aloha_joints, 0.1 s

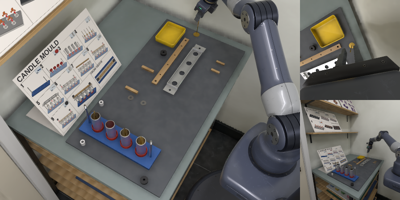R joints 39 71 31 10 66 140, 631 -413 123, 26 -1 -96, -3 -100 0, 24. Torso joints 588. Base. Camera 102 642 1166, 34 -44 -83, -79 -62 1
[0.677, 1.238, 0.548, 0.175, 1.146, 2.435, 0.22, 0.588, 0.000, 0.000, 0.000]

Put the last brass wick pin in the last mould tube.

[0.678, 1.238, 0.545, 0.175, 1.150, 2.435, 0.01, 0.588, 0.000, 0.000, 0.000]
